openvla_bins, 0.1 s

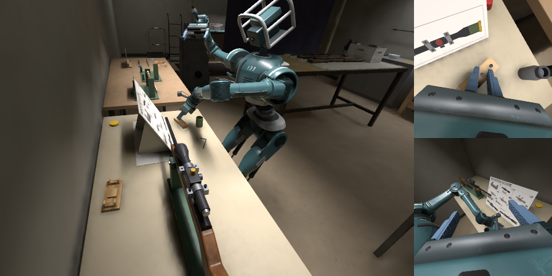R -70 -557 1121, -19 80 -57, -98 -10 18, 110. L -168 -132 1244, -59 55 59, 34 -50 80, 18. Base. Camera 629, 7 -83 -55

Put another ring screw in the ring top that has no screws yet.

128 128 128 128 128 128 255 128 129 128 128 128 128 42 128 128 128
